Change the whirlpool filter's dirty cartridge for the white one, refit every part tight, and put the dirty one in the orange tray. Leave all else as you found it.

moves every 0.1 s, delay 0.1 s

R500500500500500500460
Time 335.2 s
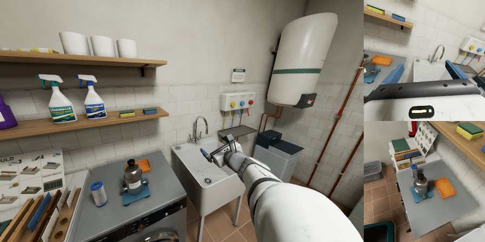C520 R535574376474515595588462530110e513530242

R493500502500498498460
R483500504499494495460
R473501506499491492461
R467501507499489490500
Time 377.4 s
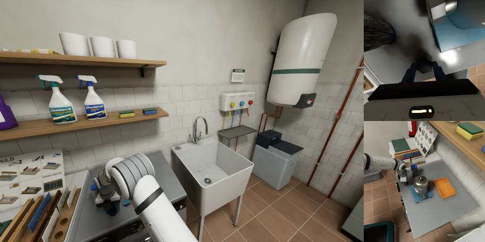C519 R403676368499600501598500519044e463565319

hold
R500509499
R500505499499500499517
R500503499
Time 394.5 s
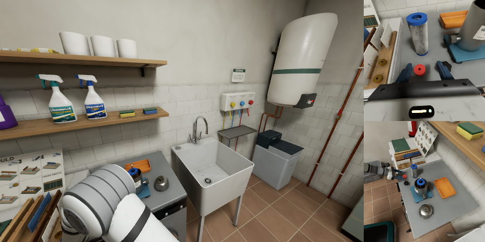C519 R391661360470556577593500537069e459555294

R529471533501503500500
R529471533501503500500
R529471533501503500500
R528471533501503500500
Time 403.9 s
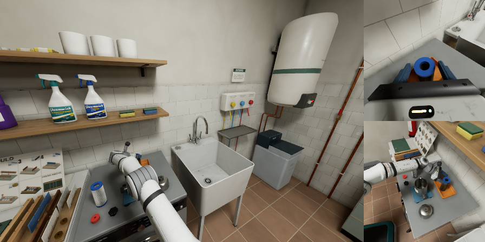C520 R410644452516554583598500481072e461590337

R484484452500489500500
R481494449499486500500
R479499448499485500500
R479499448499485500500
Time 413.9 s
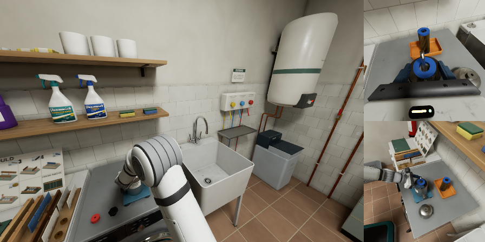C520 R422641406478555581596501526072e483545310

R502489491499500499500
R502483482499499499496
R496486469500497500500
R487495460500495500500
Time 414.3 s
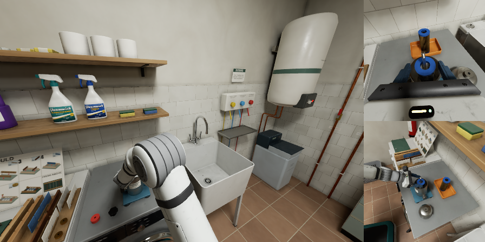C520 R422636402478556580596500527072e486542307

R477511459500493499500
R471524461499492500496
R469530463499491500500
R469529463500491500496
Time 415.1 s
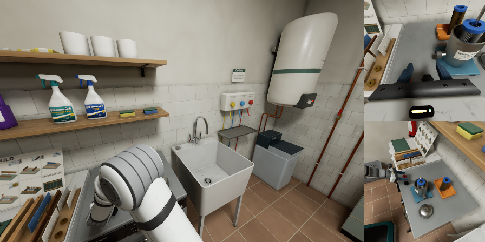C520 R400653369460556572588500548060e472546298

R477521472499494500500
R484515480500495500500
R491509488500497500500
R496504494
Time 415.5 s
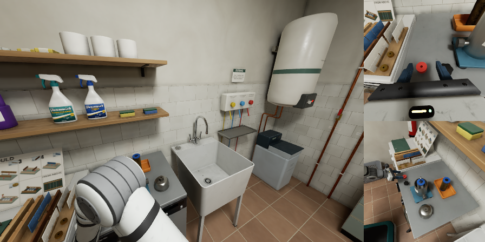C520 R389662356454557568583500556060e464551296

R498502497500499500500
hold
hold
R500501501
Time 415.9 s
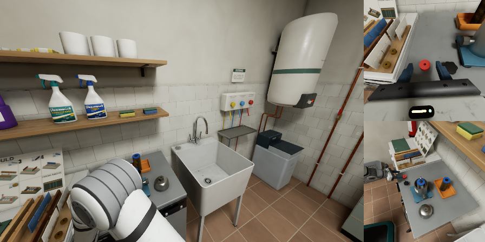C520 R388664355453557567582500558060e462552295

R495510505
R491521510
R489525513
R490523513
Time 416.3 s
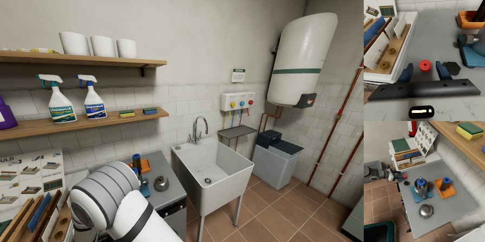C519 R386668357453557567582500558060e459556297

R493516510
R495509506
R497503503
R499501501
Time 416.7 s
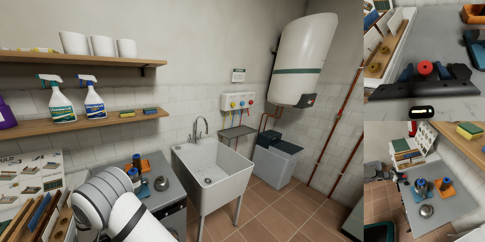C520 R383676361453557567582500557060e454563301

R500501500
hold
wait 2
R501500501
R502500501500500500460
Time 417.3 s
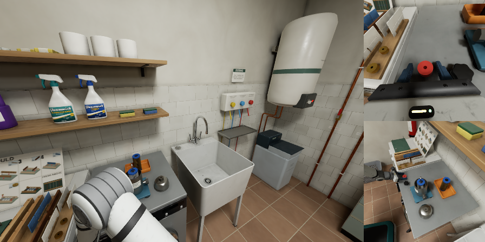C520 R382676362453557567582500558060e454563301

R502500501500500500460
R501499500500500500460
R500499500
R500500500500500500460
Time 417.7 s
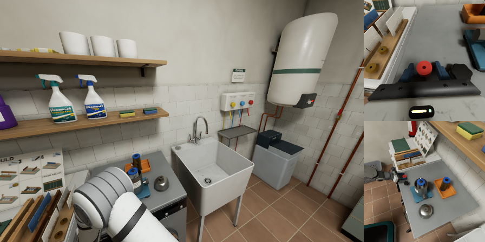C520 R383676362453557567582500558050e454563302

R500500500500500500460
hold
hold
R500498500
R501487501
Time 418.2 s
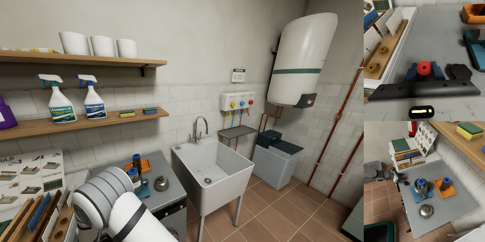C520 R383676362453557567582500558039e454563302

R503474504500501500500
R511464512500503500500
R518460521500505500500
R523459527500506500500
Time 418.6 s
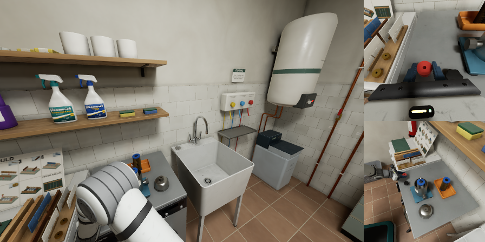C519 R385667364454557568583500556039e460557301

R525460530500506500500
R526461530500507500500
R526461530500507500500
R526461530500507500500
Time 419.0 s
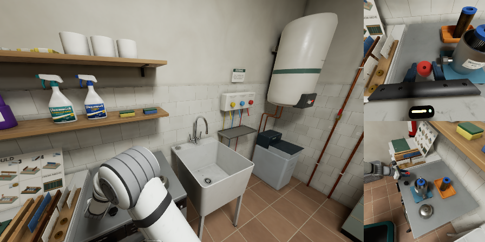C520 R397647378461557573588500547039e475545301

R527461531500507500500
R526461531500507500500
R526461530500507499500
R526461529500507499500
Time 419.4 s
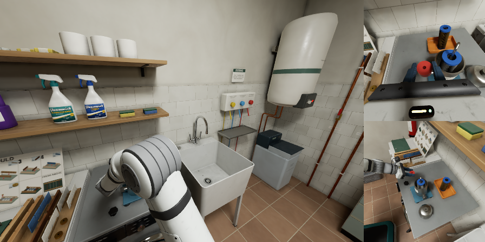C520 R407632390468557575592501539039e484540301

R526463529500507500500
R524471527501506500500
R520481523501505500500
R511495514500504500500
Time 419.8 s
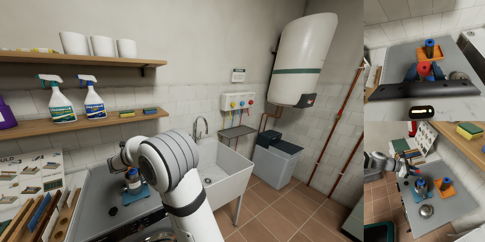C520 R420616404476557579596500529039e492537301

R504505505
R501507501
hold
R500501500
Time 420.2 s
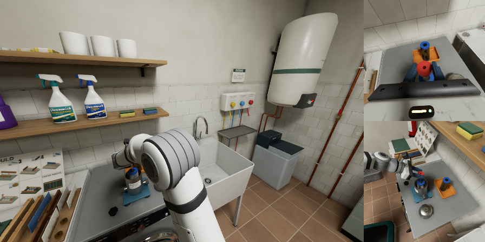C520 R422617406478557579596500526039e492537302

hold
hold
hold
R500504499
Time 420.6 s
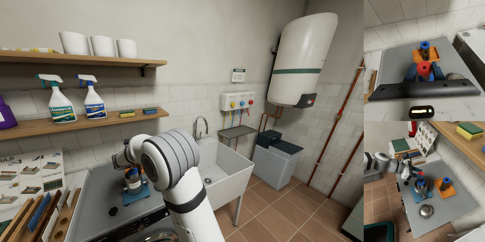C520 R422617406478557579596500526039e492538302

R500509499
R500513500
R501516500
R501522500
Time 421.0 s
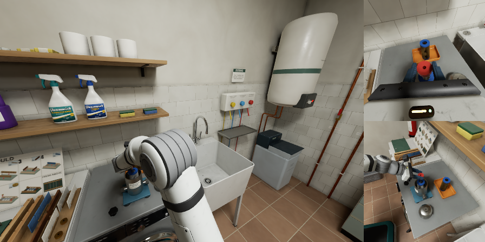C520 R422623406478557579596500526039e490539304

R500527500
R500525500
R500520499
R500513500
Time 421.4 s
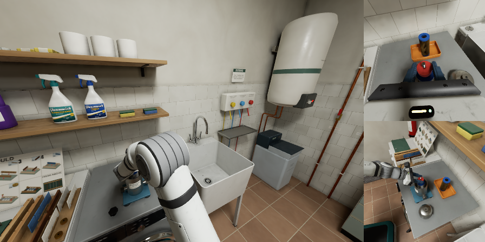C520 R422633406478557579596500526039e486542308

R500509500
R500505500
hold
R500501500500500500500
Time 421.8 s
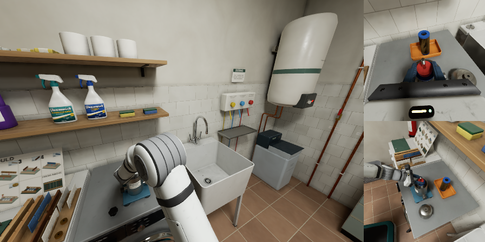C519 R422635406478557579596500526039e485543309

hold
hold
R500501500500500500515
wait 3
R501498498
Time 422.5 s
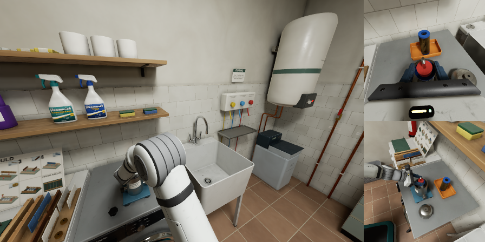C520 R422636406478557579596500526054e485543309

R503489492
R506480486
R518476485500502500500
R531481490500504500497
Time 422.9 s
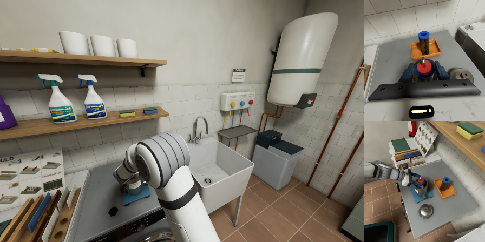C520 R423631403478557579596500526054e488540305

R541499501499506500500
R546516510499508500500
R546528513500508500500
R544533512500508500500
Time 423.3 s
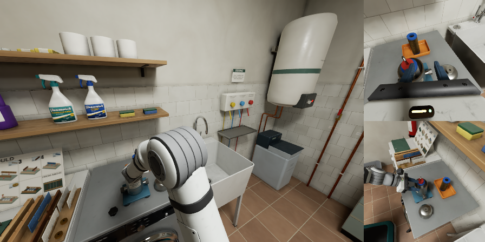C519 R440630402485557580598500518051e495536302

R540534511500508500500
R536534510500508499500
R529529508500507499500
R520521505500505500500
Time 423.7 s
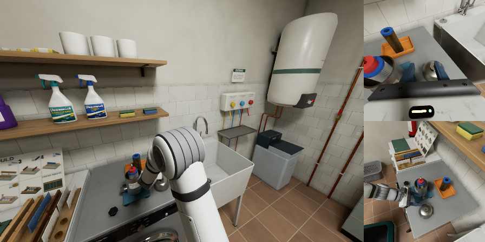C520 R457645407495557582600500507051e495540310

R512513502
R506506501500501500500
R503503501
hold
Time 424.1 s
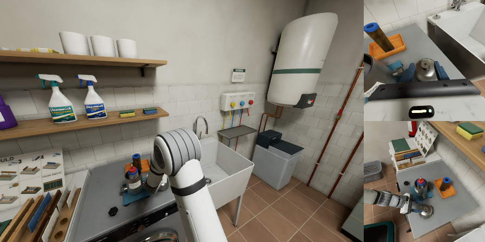C520 R464651408498558582600500502051e495542315

hold
hold
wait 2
R500511507
R500522514
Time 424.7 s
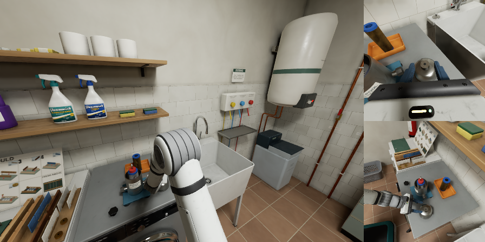C520 R464652409498558582600500502051e495542315

R499526518
R499522517
R500516512
R500509508
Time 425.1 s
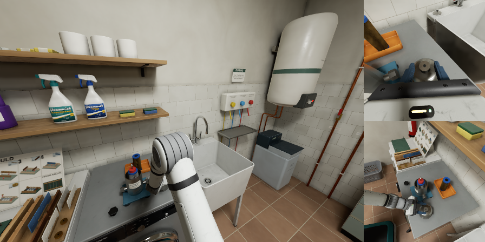C520 R464662415498558582600500502051e491550324

R500504504
hold
hold
R500500500
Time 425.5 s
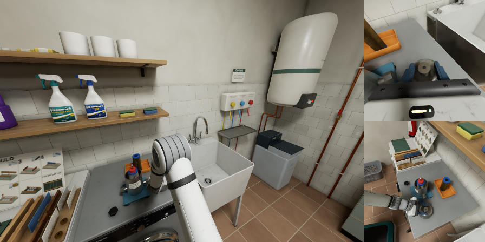C520 R464664418498558582600500502051e490552327

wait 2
R500500500500500500460
R500500500500500500460
R500500500500500500460
R500500499500500500460
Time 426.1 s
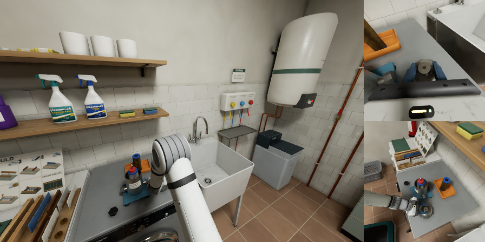C520 R464664418498558582600500502034e490552327

R500499499500500500466
hold
R500492500
R499478500
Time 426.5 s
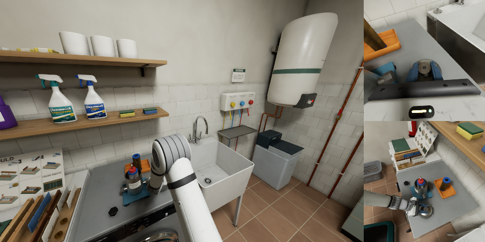C520 R464664418498558582600500502031e490552327

R499464499
R498455498
R495450498
R492447498500499500500
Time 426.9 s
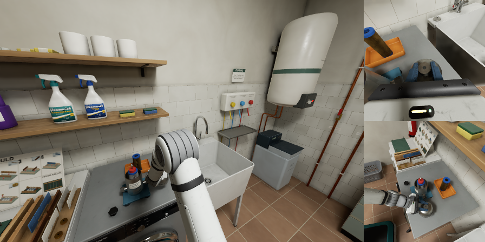C520 R462646417498558582600500502031e496542316

R489446497500498500500
R485446496501497500500
R480448494501496500500
R475450492500496500500
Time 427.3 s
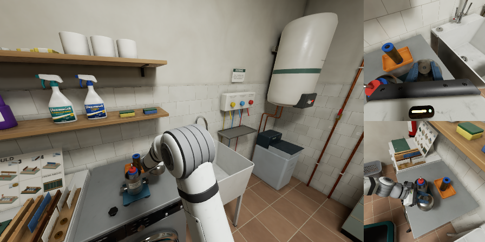C520 R457625416496558582600500505031e500537307

R469455491500495500500
R462461489501493500500
R456467488501492500500
R452474486500491500500
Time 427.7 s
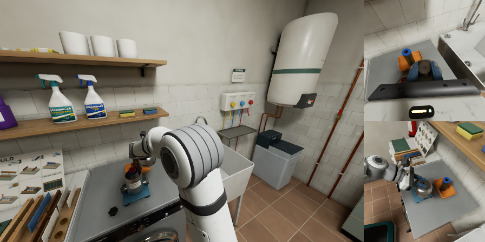C520 R442607412489557581599500514031e502533299

R454489486500492500500
R460507488500493500500
R472523492500495500500
R487533497500497500500
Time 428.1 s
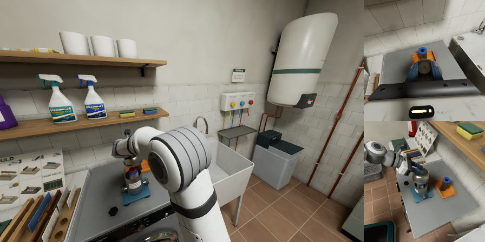C520 R423605407480558579597500525031e496535299

R498530499
R501521500
R501511499
R501505499
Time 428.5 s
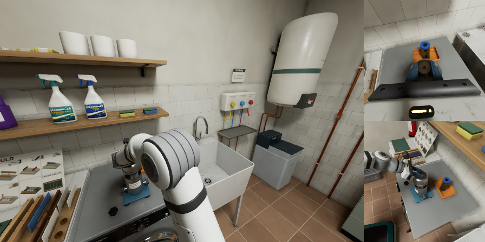C520 R422618406478558579596500527031e492538303

hold
hold
R500499500
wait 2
R501503499501500500500
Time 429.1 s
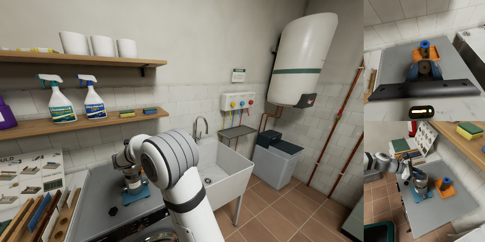C520 R422618406479558579596500527031e491538303

R501508499
R500512500
R500514500
R500516499
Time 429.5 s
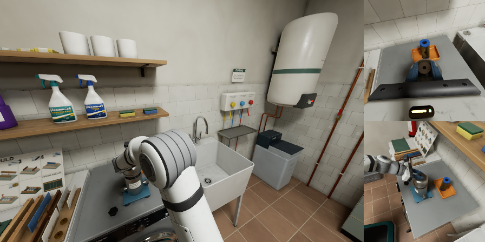C520 R422623406479557579596499527031e490539304

R500516499
R500512499
R501508500
R501504500
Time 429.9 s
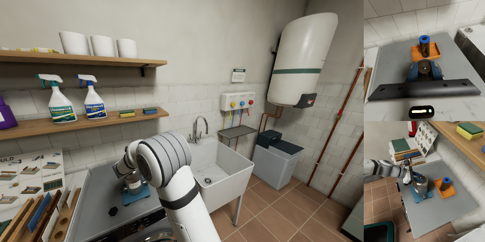C520 R422629406478557579596500527031e488541306

hold
R500501499500500500500
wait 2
R500499500
hold
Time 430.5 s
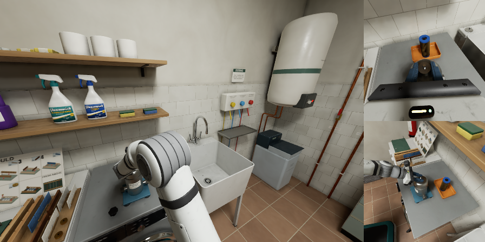C520 R422629406478557579596500527031e488541306

hold
hold
R500500500500500500514
hold
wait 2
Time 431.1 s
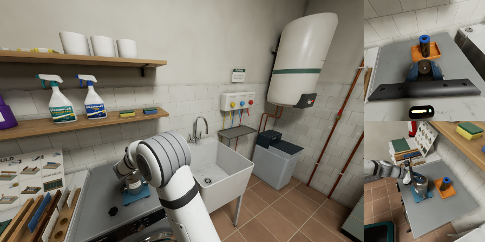C520 R422629406478557579596500527036e488541306

hold
hold
R500499499
R502492494
R504484486500500500520
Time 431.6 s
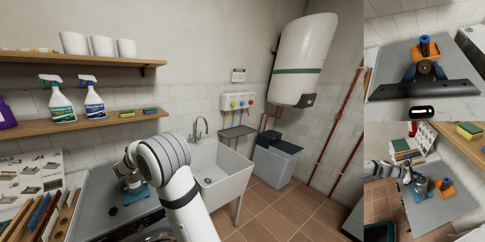C520 R422628406478557579596500527045e488541306

R501478476497500499500
R496477469493501498500
R489491469489501497500
R483509472485501496500
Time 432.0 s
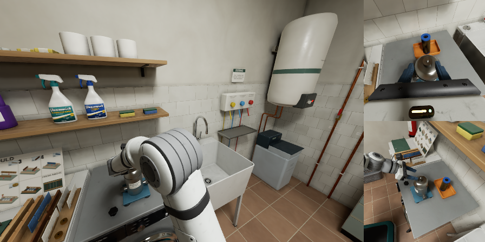C519 R421620395480563575597500526060e492536299

R482523476482502496500
R484529477481502496500
R486531479482501496500
R487534480482501496500
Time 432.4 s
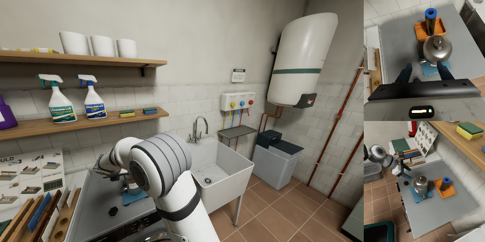C520 R414630385486581557597501523065e487538299

R488537482482501496500
R490537483482501496500
R491538483482501496500
R491539484482501496500
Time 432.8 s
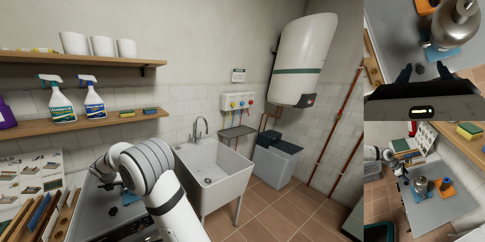C520 R409646377492594533598501521065e479545305

R492539485483501496500
R493537486484502496500
R494529488487501497500
R495521492490500498500
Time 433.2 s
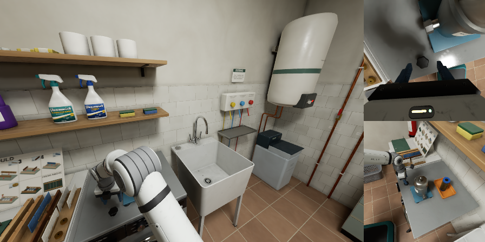C520 R405662370498600509598500519065e470556313

R498513495494501499500
R499507497497501499500
R499502499
R500501499499500500500
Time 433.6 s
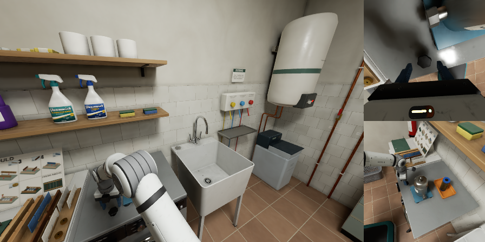C520 R404667368500600501598500518065e466561317

hold
hold
hold
R500510499
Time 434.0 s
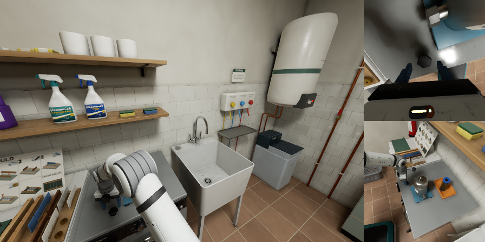C520 R404667368500600500598500518065e466561317

R500521499
R500525499
R500521499
R500514499
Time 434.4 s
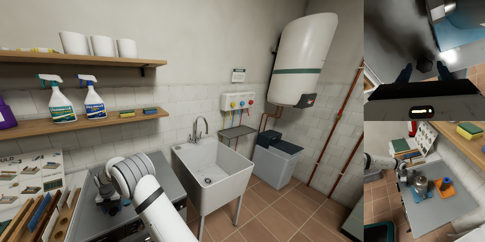C520 R404676368500600500598500518065e464564319

R500508500
R500504500
R501502500
hold
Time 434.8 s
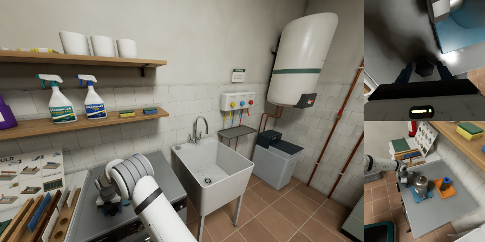C520 R404679368500600500598500518065e463566320

hold
hold
R500499500500499500460
R500500500500499500460
R500500500500500500460
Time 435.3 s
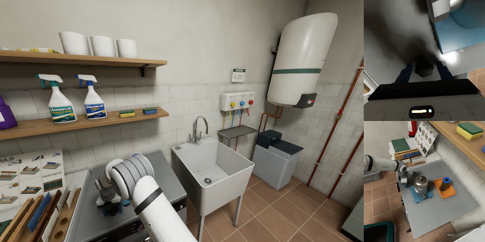C520 R404679368500600500598500519065e463566320

R500500500500500500460
R500499500500500500460
R500499500500500500460
R500500500500500500490
